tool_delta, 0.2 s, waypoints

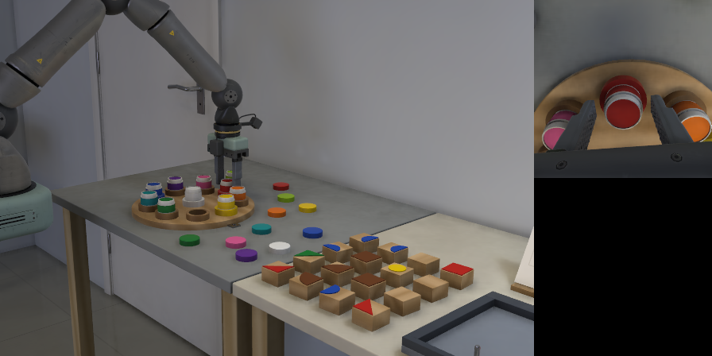R -98 471 1693, 0 100 0, 66 0 -75, 58. Camera 522, 0 26 97, 100 0 0

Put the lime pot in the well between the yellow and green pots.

R503496477
